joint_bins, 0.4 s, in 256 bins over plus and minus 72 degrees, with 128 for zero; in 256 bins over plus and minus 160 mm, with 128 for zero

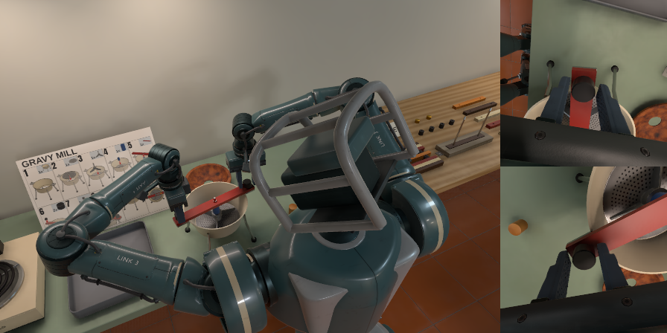R joints 123 5 -118 87 -53 71 73, 443 20 183, 0 0 -100, 10 99 0, 35. L joints 117 58 -108 114 -75 89 -35, 405 248 183, -1 0 -100, 100 2 -1, 34. Torso joints 399. Base. Camera -297 296 925, 71 -28 -65, -39 -92 -4

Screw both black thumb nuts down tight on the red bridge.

119 133 140 128 116 136 56 81 132 127 123 128 129 126 213 79 129 128 128 128
